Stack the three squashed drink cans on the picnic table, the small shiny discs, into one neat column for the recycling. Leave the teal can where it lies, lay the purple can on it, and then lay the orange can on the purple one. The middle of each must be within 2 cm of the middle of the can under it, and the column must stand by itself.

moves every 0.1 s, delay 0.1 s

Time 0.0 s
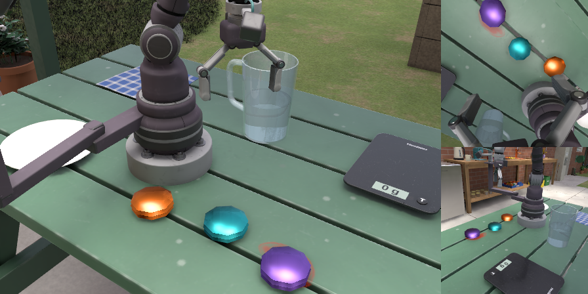C533 R508570392499600495405498467092e492522433

hold
R502504498500501498500
R504510495500503495500
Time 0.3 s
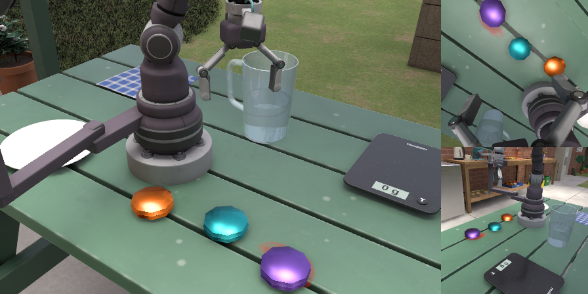C533 R508571392500600495405499468092e493522433

R509523489499506489500e510504500
R514538482496510483500
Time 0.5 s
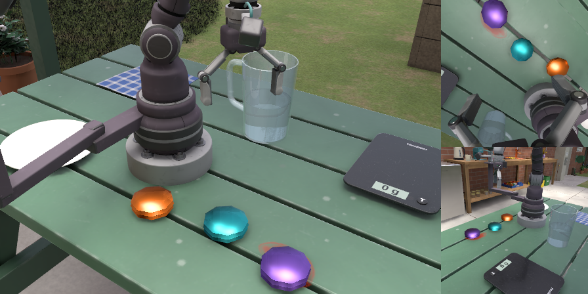C533 R510575390507600495404505472092e494523433

R519551474491512482500
R521559468484513485500
